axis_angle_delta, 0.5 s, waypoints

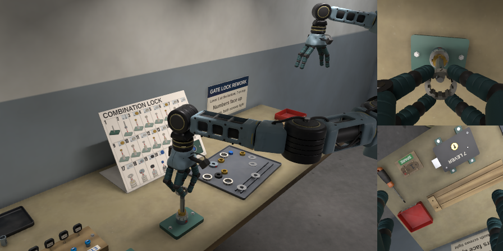R 471 -198 379, 0 0 -100, 44 90 0, 112, tips 19 -66 131, 19 66 131, -19 66 131, -19 -66 131. L 423 625 129, -1 2 -100, -10 99 2, 13, tips 19 15 130, 19 -14 129, -19 -12 129, -19 13 129. Base. Camera -143 1153 660, 66 -64 -39, -69 -72 2

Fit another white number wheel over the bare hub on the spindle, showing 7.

right position: 0.0 0.0 0.0; rotation: 0.96 0.07 0.26 0.5
left position: -0.6 0.0 -5.6; rotation: 0.16 -0.99 -0.05 6.5; gripper: 0.0; thumb: -0.1 -0.5 -0.2; index: 0.0 0.9 -0.4; middle: 0.1 0.8 -0.3; ring: 0.1 -1.0 -0.4
base: 0.0 0.0 0.0
